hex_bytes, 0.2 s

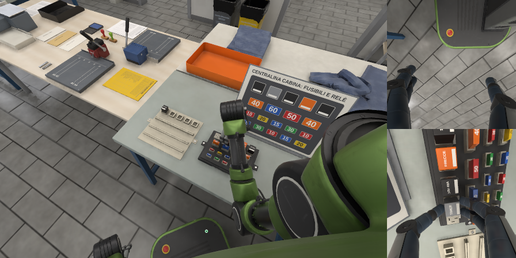R 155 703 428, -5 99 -10, -48 -11 -87, 26, tips 0 -21 144, 12 22 146, -12 23 146. L -272 935 -69, -4 100 3, 24 4 -97, 126, tips 0 75 145, 12 -74 147, -12 -74 147. Base. Head -21 56. Camera 1565, 0 83 56, 100 0 0

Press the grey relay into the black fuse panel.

7FC80377F800800800BFB8007E4801800817801800816801800800800800800800000800800800800800800800800800800800800800800
